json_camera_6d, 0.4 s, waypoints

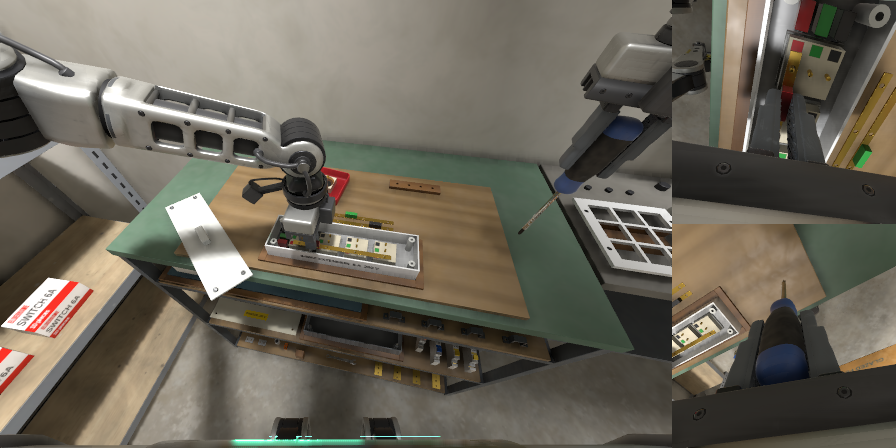R 314 -78 304, 0 64 77, 88 36 -30, 29. L -48 32 486, 0 64 77, 19 -76 63, 8. Base. Head 0 50. Camera 449, 0 -64 -77
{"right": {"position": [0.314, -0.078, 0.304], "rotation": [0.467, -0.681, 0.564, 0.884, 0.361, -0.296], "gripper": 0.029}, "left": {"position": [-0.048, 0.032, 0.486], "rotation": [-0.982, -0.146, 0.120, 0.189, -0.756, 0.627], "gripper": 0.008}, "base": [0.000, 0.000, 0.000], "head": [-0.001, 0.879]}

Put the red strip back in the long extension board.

{"right": {"position": [0.314, -0.078, 0.304], "rotation": [0.467, -0.681, 0.564, 0.884, 0.361, -0.296], "gripper": 0.000}, "left": {"position": [-0.048, 0.034, 0.487], "rotation": [-0.982, -0.147, 0.119, 0.189, -0.755, 0.628], "gripper": 0.000}, "base": [0.000, 0.000, 0.000], "head": [0.005, 0.862]}
